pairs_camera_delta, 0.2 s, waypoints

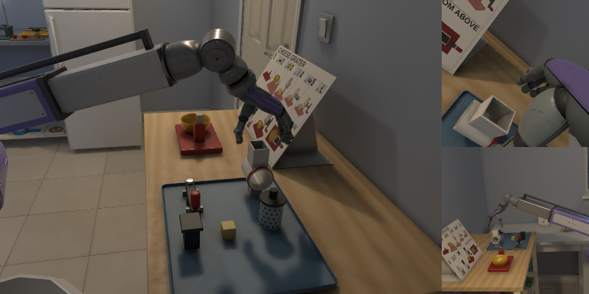R 94 -23 796, -3 89 46, 98 -7 20, 90, tips 15 -4 122, 21 102 119, 4 99 123, -12 101 120, -28 98 100. Base. Camera 509, 3 -89 -46

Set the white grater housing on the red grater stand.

position x=+0 y=+24 z=+13 rotation rx=+0.0 ry=+0.4 rz=+0.3 grip=-17 thumb thumb_x=+0 thumb_y=+10 thumb_z=+0 index index_x=+0 index_y=-8 index_z=+2 middle middle_x=+0 middle_y=-10 middle_z=+0 ring ring_x=+0 ring_y=-10 ring_z=+0 little little_x=+1 little_y=-8 little_z=+3 | base forward=+0 left=+0 turn_left=+0.0
